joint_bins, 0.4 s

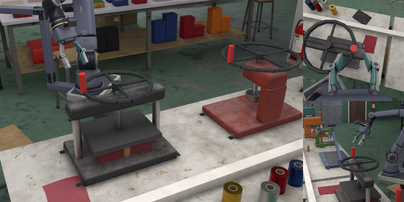R joints -23 -30 -20 127 21 62 117, 349 83 420, 29 50 -82, 87 -50 0, 60. Camera 1454 717 934, -84 -27 -47, -31 95 1

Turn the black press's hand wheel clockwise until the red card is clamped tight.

123 144 133 151 140 90 119 106
